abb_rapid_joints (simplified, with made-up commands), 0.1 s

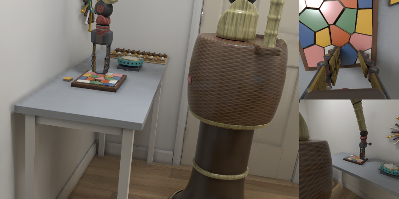R joints 24 38 34 81 0 28 -98, 575 -245 44, 0 0 -100, 96 -29 0, 42. Torso joints 309. Base. Camera 601 1467 457, -15 -94 -30, -99 13 10
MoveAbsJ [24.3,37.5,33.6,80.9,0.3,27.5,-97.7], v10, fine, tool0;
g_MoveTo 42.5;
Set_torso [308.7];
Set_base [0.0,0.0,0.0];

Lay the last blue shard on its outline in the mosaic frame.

g_MoveTo 57.5;
Set_base [0.0,0.2,0.0];
